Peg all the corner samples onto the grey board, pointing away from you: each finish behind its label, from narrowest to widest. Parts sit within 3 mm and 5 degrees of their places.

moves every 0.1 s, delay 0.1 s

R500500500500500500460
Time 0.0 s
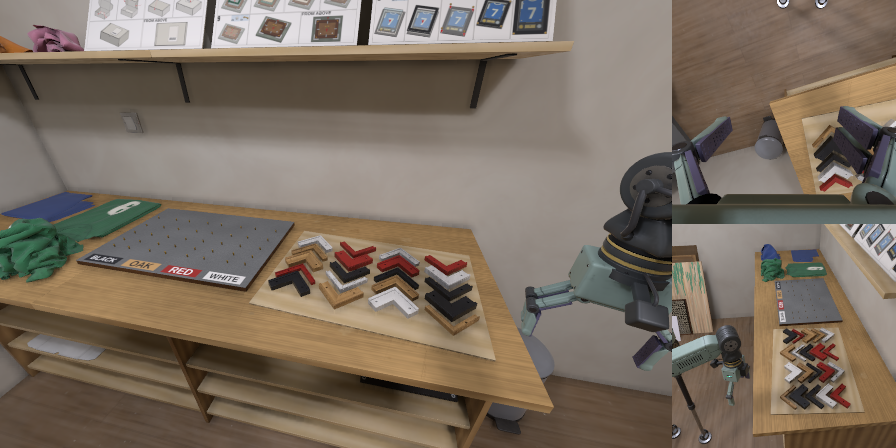C529 R588586317500600500413500549120e589546229 E530529

R500502500500500500460
R500506500500500500460
R500512500500500500460
R500517500500500500460
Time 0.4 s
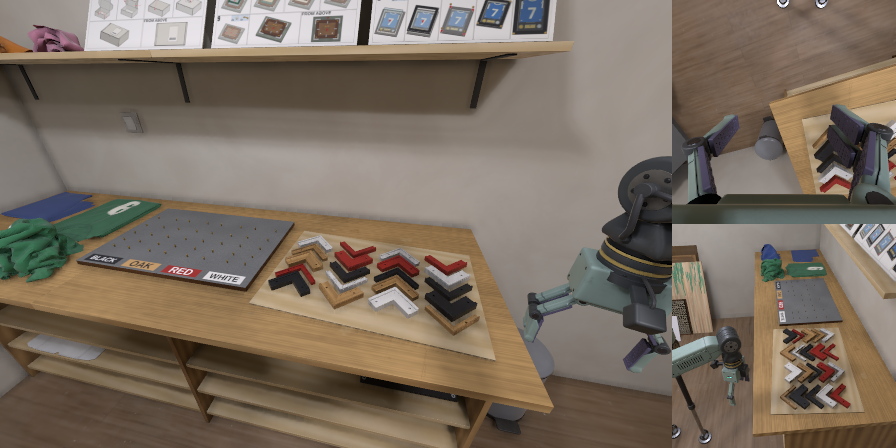C529 R588588317500600500413500549099e589548229 E530529

R500522500500500500460
R500526500500500500460
R500528500500500500460
R500528500500500500460
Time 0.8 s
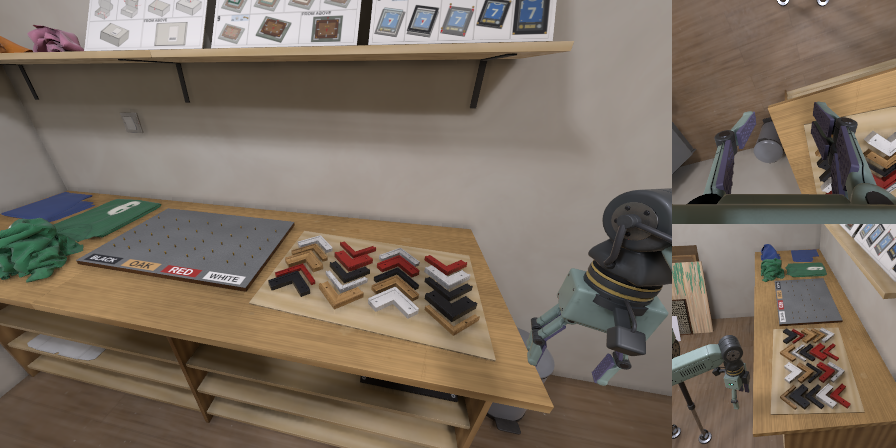C529 R588598317500600500413500549063e591552228 E530529

R500526500500500500460
R500524500500500500466
R500519500
R500513500
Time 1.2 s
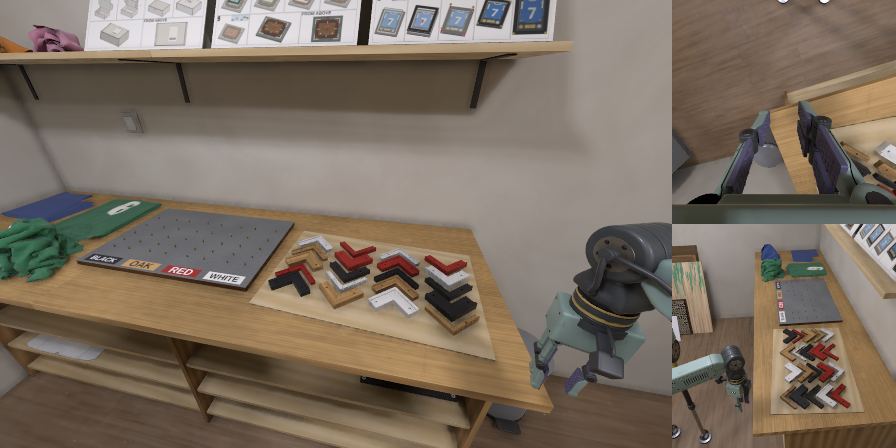C529 R588608317500600500413500549026e593557228 E530529

R500507500
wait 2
R500500500
B501501501
B503504502
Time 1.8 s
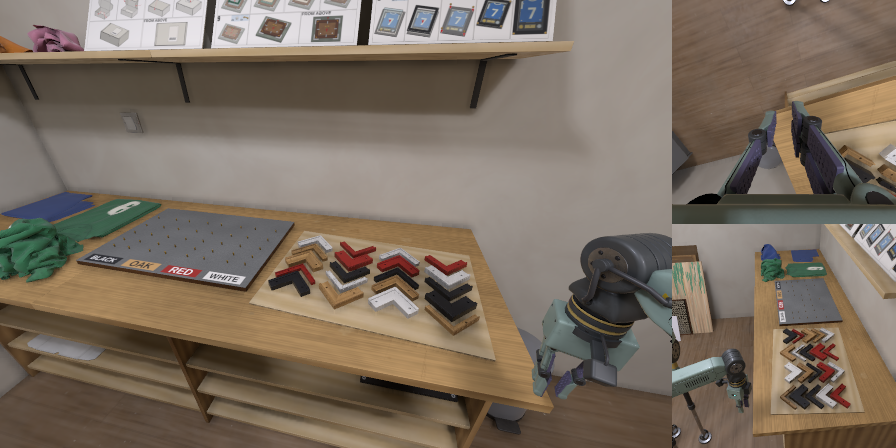C529 R588610317500600500413500549020e593558228 E530529

B506509504
B509514507
B512519510
B515524512
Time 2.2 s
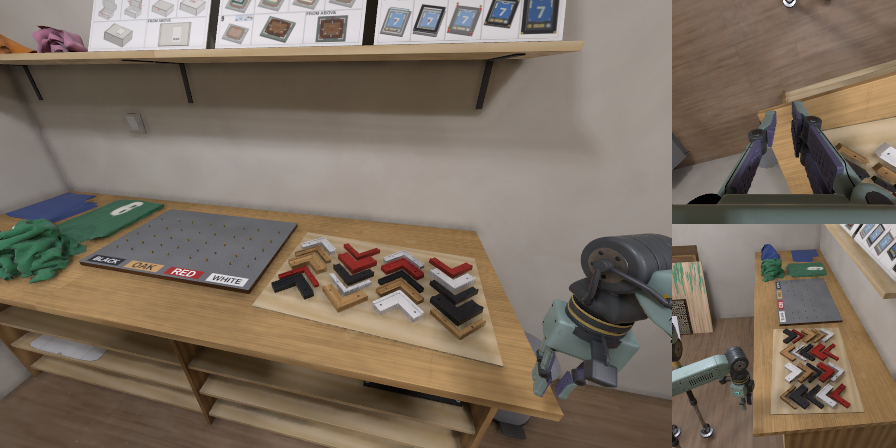C529 R588610317500600500413500549020e592558229 E530529

B517528514
B519531516
B521534517
B523537518
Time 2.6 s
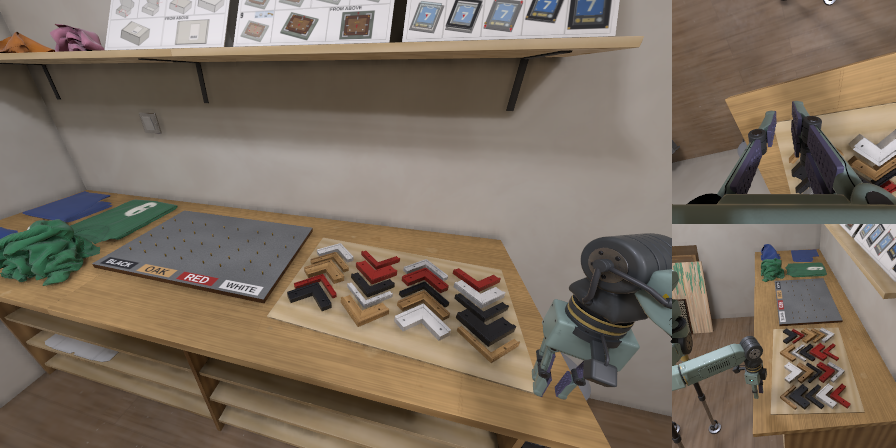C529 R588610317500600500413500549020e592558230 E530529

B525540519
B527543522
B527544522
B528545523
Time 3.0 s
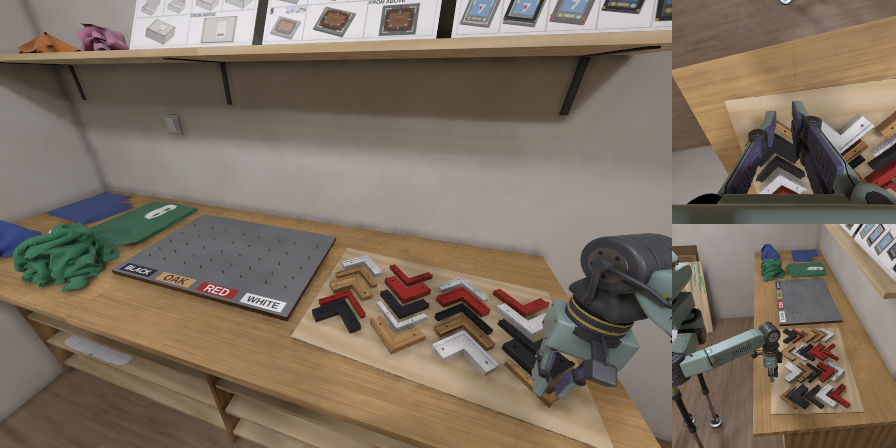C529 R588610317500600500413500549020e591558231 E530529

B528546523
B528546523
B528546523
B528545523
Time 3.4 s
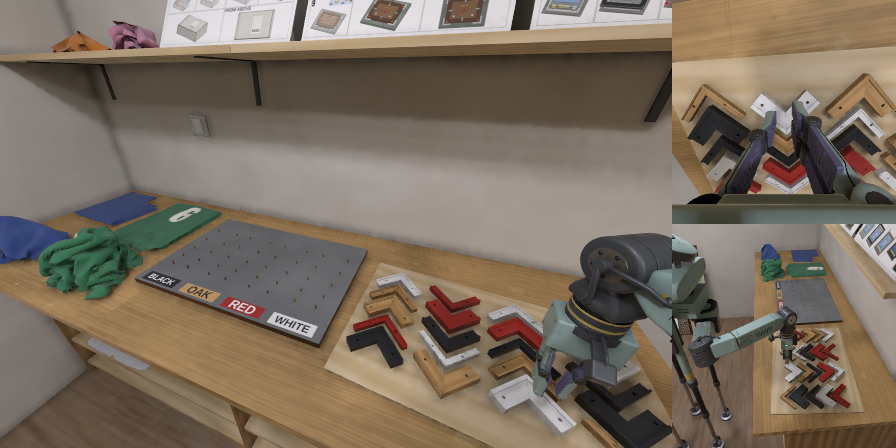C529 R588610317500600500413500549020e591558231 E530529

B527543522
B526542521
B524539519
B523537518
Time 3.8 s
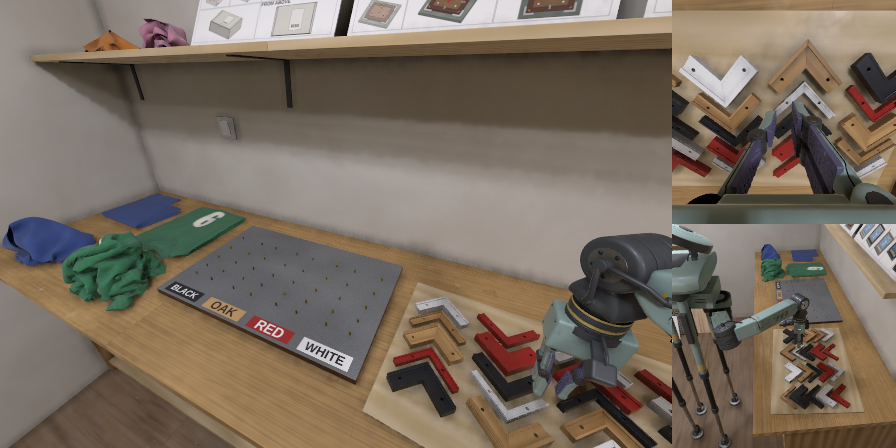C529 R588610317500600499413500549020e592558230 E530529

B522534517
B520531516
B517527514
B514523512
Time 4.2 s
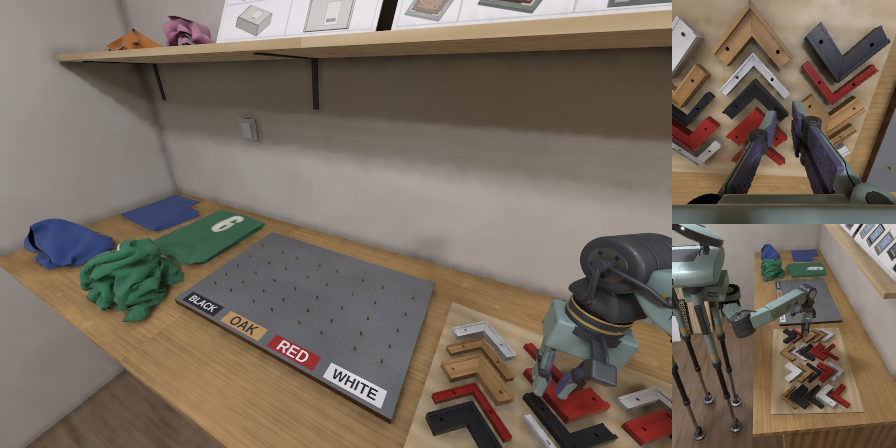C529 R588610317500600499413500549020e592558229 E530529

B511518509
B509513506
B506509504
hold
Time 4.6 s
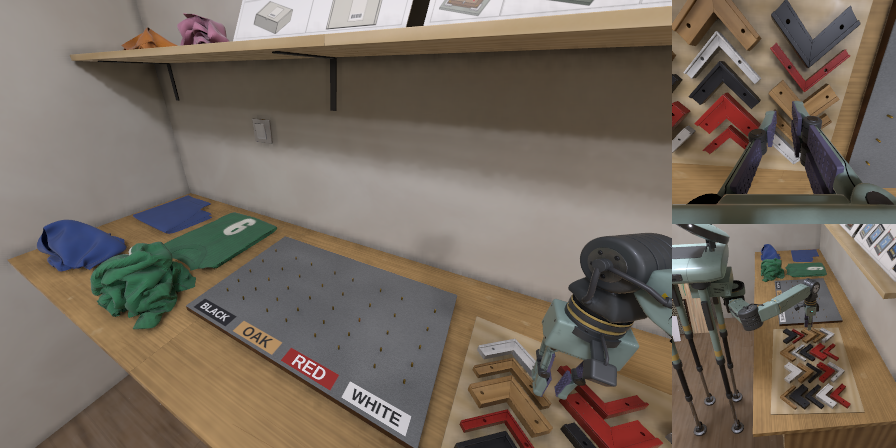C529 R588610317500600499413500549020e593558228 E530529

hold
hold
hold
hold
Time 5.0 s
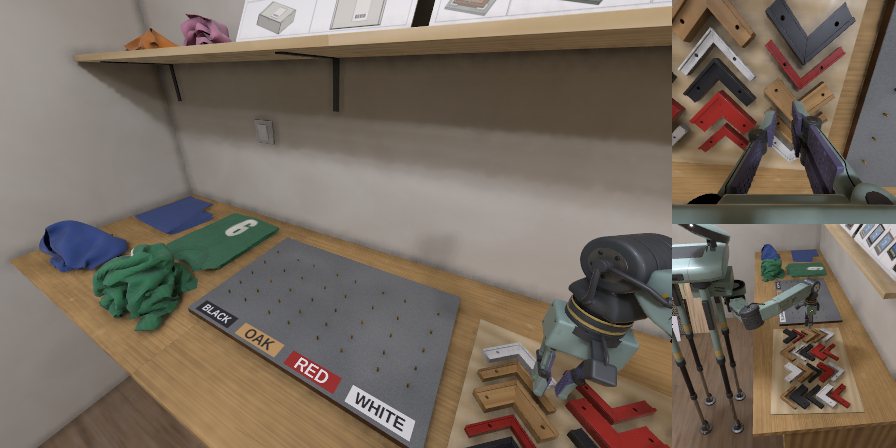C529 R588610317500600500413500549020e593558228 E530529

hold
hold
E495503
E474515
E442532
